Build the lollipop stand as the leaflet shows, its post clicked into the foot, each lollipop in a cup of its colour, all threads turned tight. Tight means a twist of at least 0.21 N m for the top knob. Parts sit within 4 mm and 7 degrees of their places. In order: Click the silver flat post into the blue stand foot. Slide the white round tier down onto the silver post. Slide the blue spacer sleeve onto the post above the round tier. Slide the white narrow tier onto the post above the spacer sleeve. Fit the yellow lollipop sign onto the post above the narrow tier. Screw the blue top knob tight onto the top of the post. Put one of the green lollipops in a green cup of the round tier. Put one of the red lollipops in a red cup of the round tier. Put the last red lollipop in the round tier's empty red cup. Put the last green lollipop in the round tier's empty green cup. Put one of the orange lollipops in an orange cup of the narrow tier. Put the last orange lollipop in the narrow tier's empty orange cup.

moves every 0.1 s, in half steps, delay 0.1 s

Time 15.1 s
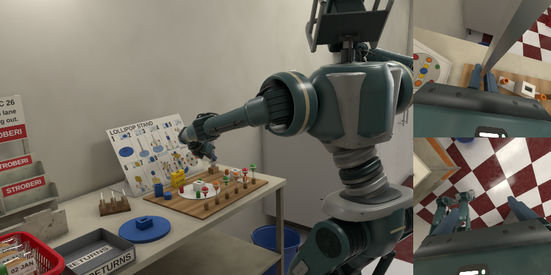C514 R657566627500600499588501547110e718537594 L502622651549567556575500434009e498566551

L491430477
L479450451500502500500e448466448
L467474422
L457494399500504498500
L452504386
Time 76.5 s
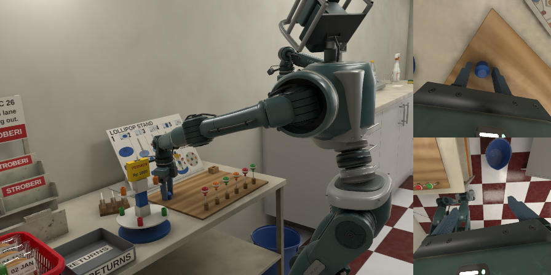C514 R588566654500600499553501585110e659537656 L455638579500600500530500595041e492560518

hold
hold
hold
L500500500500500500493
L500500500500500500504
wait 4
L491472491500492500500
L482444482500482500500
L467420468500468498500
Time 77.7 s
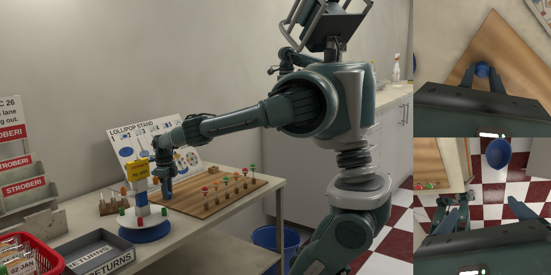C514 R588566654500600499553501585110e659537656 L454636578500600500527500596031e491559516

L457408455498456498500
L449402450498452500500
L449404450500450500500
L451404448500450500500
L456406447500450500500
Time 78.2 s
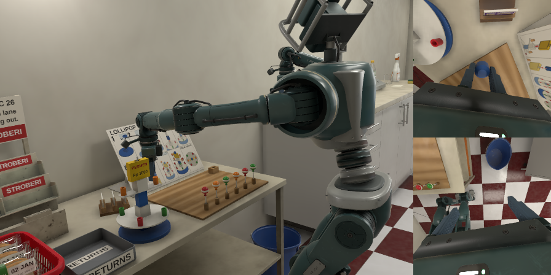C514 R588566654500600499553501585110e659537656 L443611567500600500488500599031e486547506

L470412440498452500500
L486418432498452500500
L501424422500450500500
L516430415500450498500
L528436411498452498500e511466405
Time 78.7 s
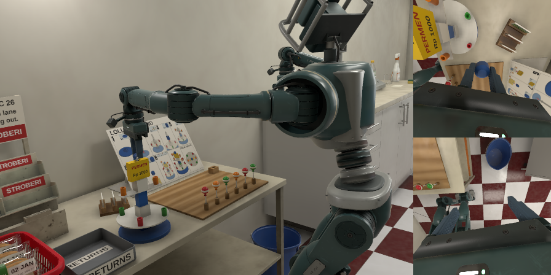C514 R588566654500600499553501585110e659537656 L437587549499600501443499582031e484536490

L534440409498454498500
L531452425498460500500
L522468446498472500500
L511486473500486498500
L503496492500496498500
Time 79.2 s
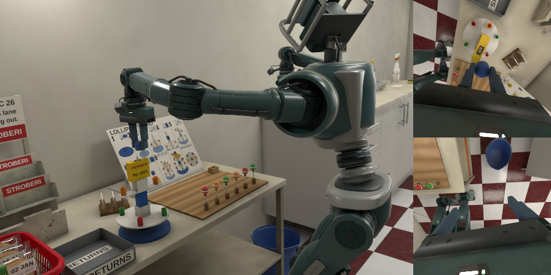C514 R588566654500600499553501585110e659537656 L444573528499600500416499555031e488529468

hold
hold
hold
L495508491
L490516481500500502500
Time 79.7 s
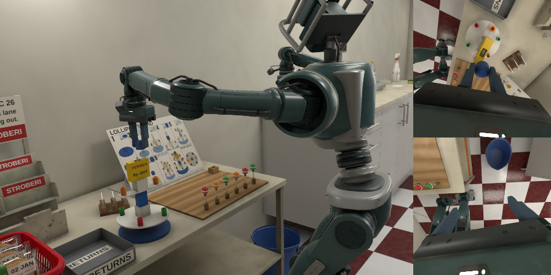C514 R588566654500600499553501585110e659537656 L445572527500600500415500553031e489529467

L489522475
L489524477
L494522485
L498518496
L500514500
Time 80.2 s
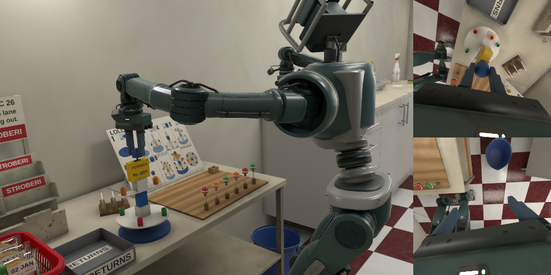C514 R588566654500600499553501585110e659537656 L442578521499600500415499553031e489532463

L500508500
hold
hold
L500506502500518500500
L500506502500538500500
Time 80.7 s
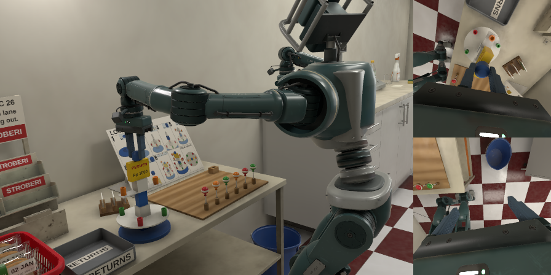C514 R588566654500600499553501585110e659537656 L442579521499600500416499554031e489532463

L500506500500560500500
L500506500500582500500
L500506502500600502500
L500506502500610502500
L500506502502614500500e500496500
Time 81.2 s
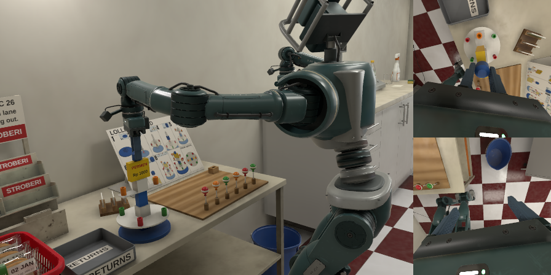C514 R588566654500600499553501585110e659537656 L443579521499600500482500598031e489533463

L500506502502616500500
L500504502500616500500
L500504502500616500500
L500504502502616500500
L500504502502616500500
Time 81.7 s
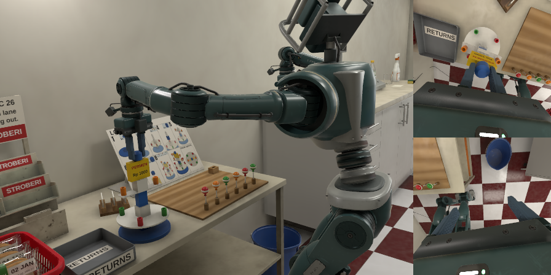C514 R588566654500600499553501585110e659537656 L442579521499600500571500570031e489533463

L500504502500616500500
L500504502500610500500e500496502
L500504502500584500500
L500504502500554500500
L500504502500540500500
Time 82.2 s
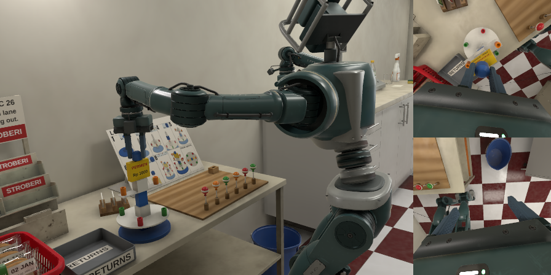C514 R588566654500600499553501585110e659537656 L442579521500600500599500486031e489533463

L500504502500540500500
L500504502500540500500
L500504502500544500500
L500504502502570500500
L500504502502598500500
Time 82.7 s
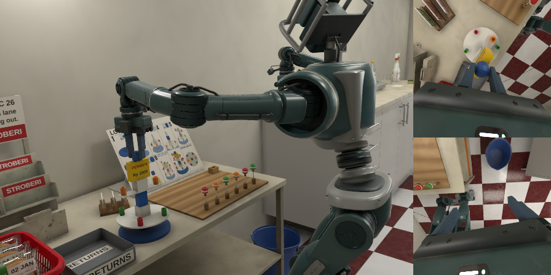C514 R588566654500600499553501585110e659537656 L442579521500600500585500448031e489534464

L500504502500612500500
L500504502500610500500
L500504502502584500500
L500504502502556500500e500494500
L500504502502542500500
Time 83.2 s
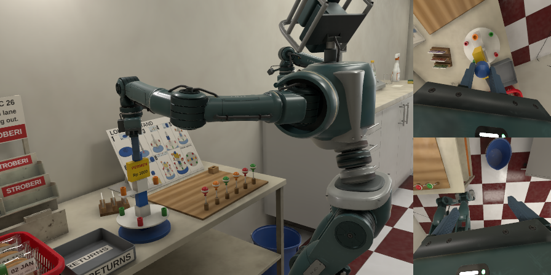C514 R588566654500600499553501585110e659537656 L442579521500600499510499400031e489534464

L500504502502538500500
L500504502502538500500
L500504502502544500500
L500504502502570500500
L500504502500590500500
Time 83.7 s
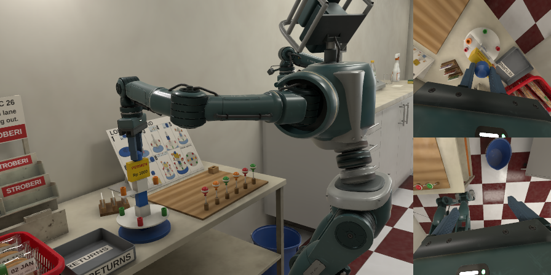C514 R588566654500600499553501585110e658537656 L442579521500600499473499404031e489534464

L500504502500566500500
hold
hold
hold
L500502500502484500510
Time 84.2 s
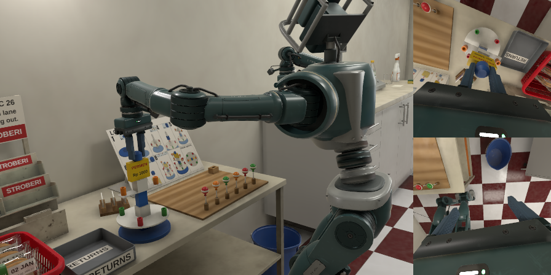C514 R588566654500600499553501585110e658537656 L442580521499600499440499420031e489534464

L500500500502464500508
L500500502500440500500
L502500502500418500500
L502500500500402500500e500492500
L500500498500392500500
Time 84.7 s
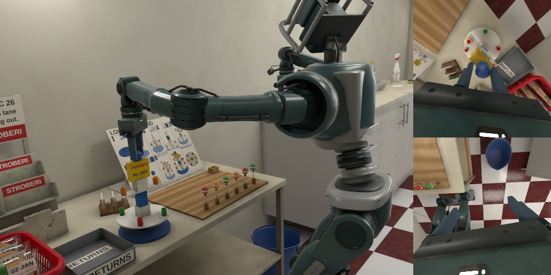C514 R588566654500600499553501585110e659537656 L443580521499600500489500401039e489535464

L500498500500386500500
L500500500502386498500
L500500502502386500500
L500500500500386500500
L500500500500386498500
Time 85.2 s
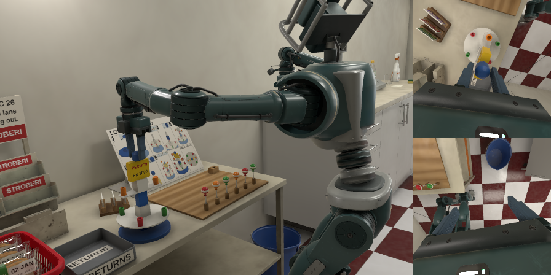C514 R588566654500600499553501585110e659537656 L443580521499600500588501452039e489534463

L500500500500388498500e500496500
L500500500500386500500
L500500502500386500500
L500500500500386500500
L500500500500388500500
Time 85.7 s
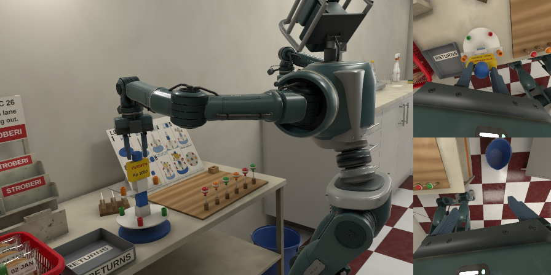C514 R588566654500600499553501585110e659537656 L442580521499600501584500554039e489534463

L500500500500386498500e500490502
L500500500500386498500
L500500500498386500500
L500500500498388500500
L500500500500386500500
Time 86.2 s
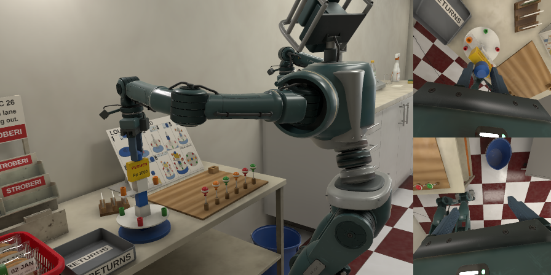C514 R588566654500600499553501585110e659537656 L442580521499600500503500600039e490533463

L500500500500386500500
L500500500500386500500
L500500500500388498500
L500500500500388498500e500494502
L500500500500386500500
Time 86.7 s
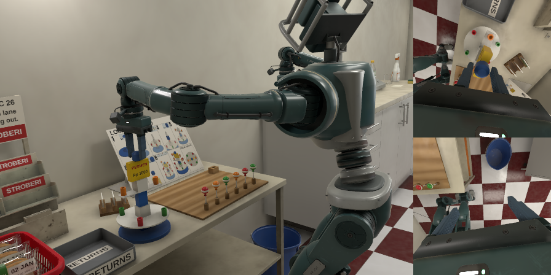C514 R588566654500600499553501585110e659537656 L442580521499600500413499550039e489533463

L500500500500386500500
L500500500500394500500
L500500500500434500500
L500500500
L500500498500496498500
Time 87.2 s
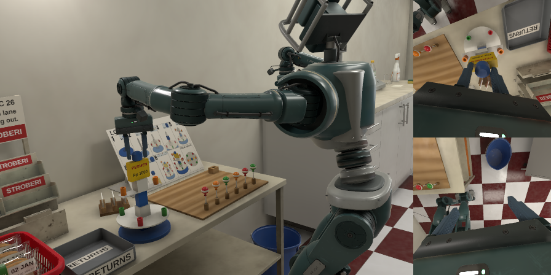C514 R588566654500600499553501585110e659537656 L442580521499600500405499470039e490532463

hold
hold
L500500502500518500486
L500500502500538502500
L500500500500560502500
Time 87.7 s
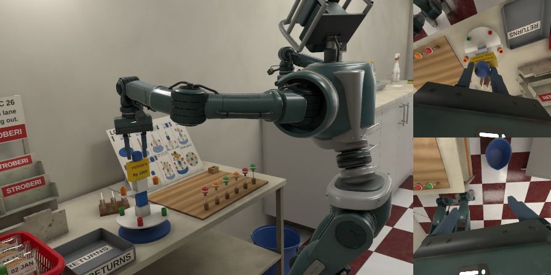C514 R588566654500600499553501585110e659537656 L442580521499600500402499478033e489532463

L500500500500582500500
L500500500500600500500e500498500
L500500500500608502500
L500500500500612502500
L498500500500614502500
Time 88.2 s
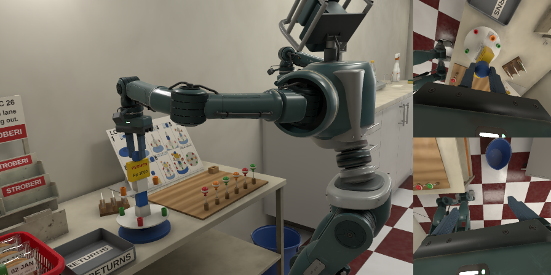C514 R588566654500600499553501585110e659537656 L443580521499600500427500568031e489533463

L498500500502614502500
L498500500502614502500e502494496
L498500502502614502500
L498500502502614500500
L498500502502614500500
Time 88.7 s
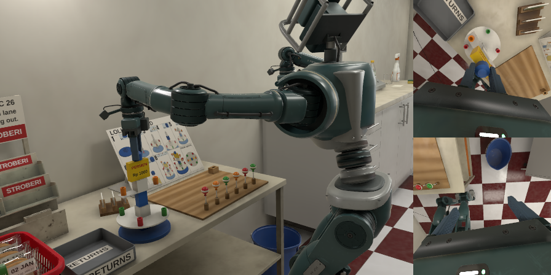C514 R588566654500600499553501585110e659537656 L443580521500600500515500599031e489533463

L498500502502614500500
L498500502502614500500
L500500504502614500500
L500500504502616500500
L500500504502610500500e500496500
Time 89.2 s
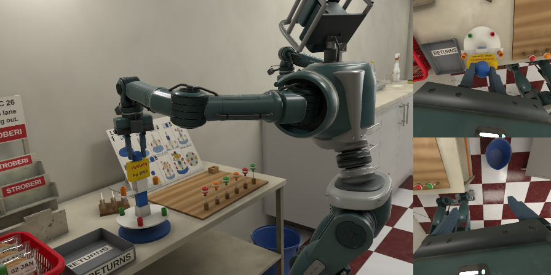C514 R588566654500600499553501585110e659537656 L443580521499600499594501534031e489534463

L500500504502582500500
L500500504502552500500
L500500504502540498500
L502500504502538498500
L502500504502538500500
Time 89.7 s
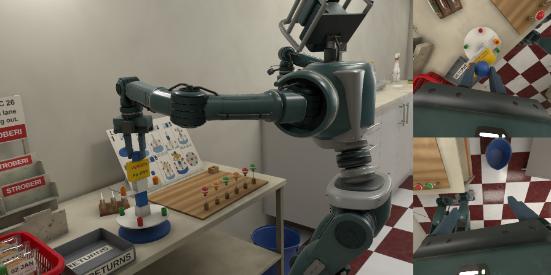C514 R588566654500600499553501585110e659537656 L442580521500600500596500472031e489534463

L502500504502544500500
L502500504500570500500
L502500504500598500500
L502500504502610500500
L502500502502614500500
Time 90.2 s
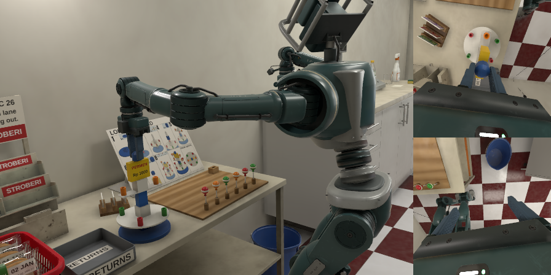C514 R588566654500600499553500585110e659537656 L442580521499600500558500418031e489534463

L502500502500614500500e500494502
L502500502500614500500
L502498502500614500500
L502498502500606500500
L502498500500566500500
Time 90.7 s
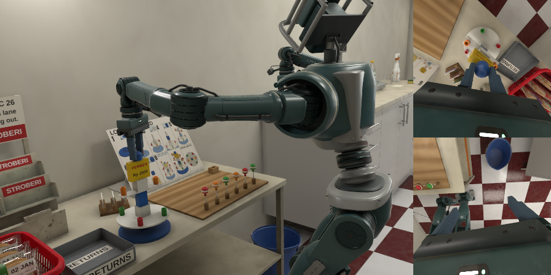C514 R588566654500600499553501585110e659537656 L442580521499600500456499410031e489534464

L502498500500524500500
hold
hold
L502500500500484500510
L502500500500462500508
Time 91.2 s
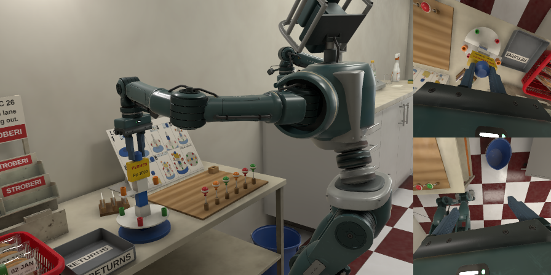C514 R588566654500600499553501585110e658537656 L442580521499600500441499419031e489534463

L500500500500438500500
L498502500500418498500
L500502500500402498500
L500500500500392500500e500492500
L500500498500388500500
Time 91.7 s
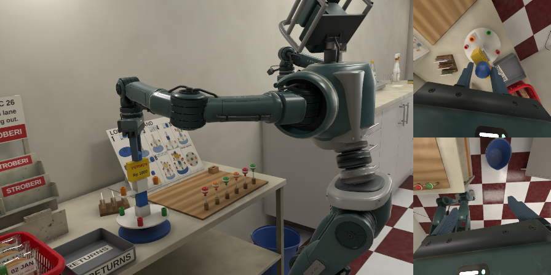C514 R588566654500600499553501585110e658537656 L442580521500600500509500400039e489535464

L500500500500386500500
L500500500500384500500
L500500500500386500500
L500500500500386500500
L500500500500386500500
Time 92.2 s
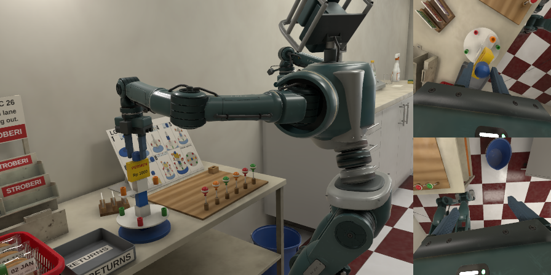C514 R588566654500600499553501585110e659537656 L442580521500600500596500472039e489534463

L500500500500388500500e500494500
L500500500500388500500
L500500500500386500500
L500500500500386500500
L500500500500386500500
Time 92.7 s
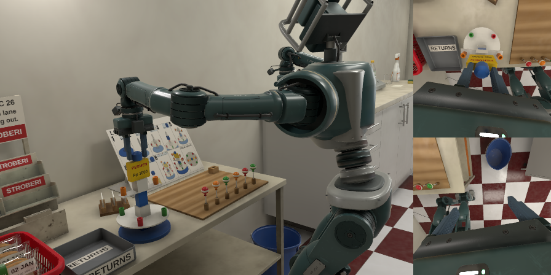C514 R588566654500600499553501585110e659537656 L442580521499600500578500563039e489534463

L500500500500386500500e500496500
L500500500500386500500
L500500500500386500500
L500500500500386498500
L500500500500386498500e500496502
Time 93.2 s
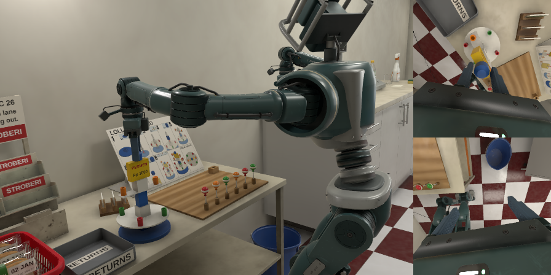C514 R588566654500600499553501585110e659537656 L442580521499600500471500596039e489533463

L500500500500386500500
L500498500500386500500
L500500500500388500500
L500502500500386500500e500496500
L500500500500386500500
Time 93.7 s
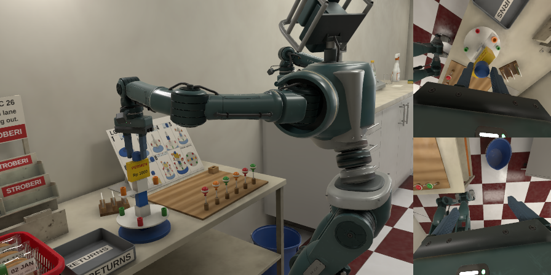C514 R588566654500600499553501585110e659537656 L442580521499600500405499530039e489533463

L500498500500394498500
L500500500500436498500
L500500500500478500500
L500500500
L500500500500500500500
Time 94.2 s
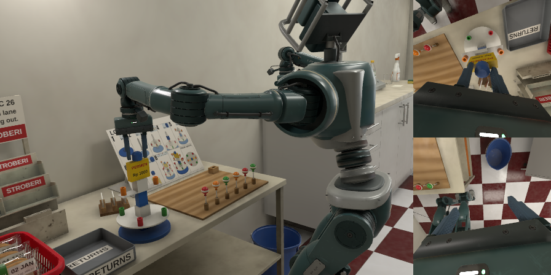C514 R588566654500600499553501585110e659537656 L442580521499600500405499469039e489533463

L500500500500502500486
L500500500500516500500
L500500500500536500500
L500500500500562500500
L500500500500582500500e500494502
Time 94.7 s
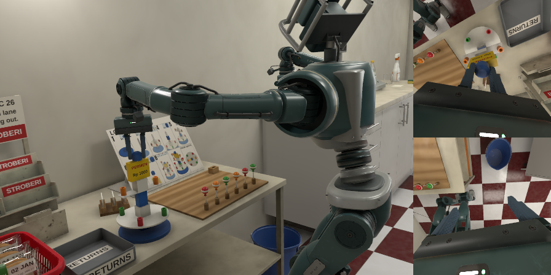C514 R588566654500600499553501585110e659537656 L442580521499600500401499488031e489533463

L500500500500598502500
L500500500500608502500
L500500500500614502500
L498500500500614502500
L498500500502614502500
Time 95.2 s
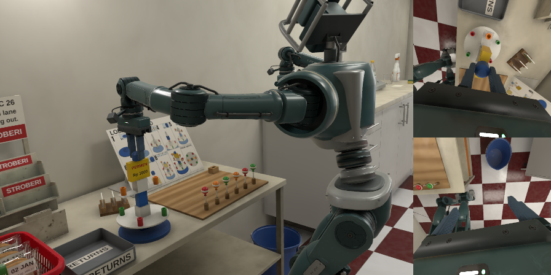C514 R588566654500600499553501585110e659537656 L443580521500600500435500576031e489533463

L498500502502614502500
L498500502502614502500e500494500
L498500502502614500500
L500500502502612500500
L500500502502612500500
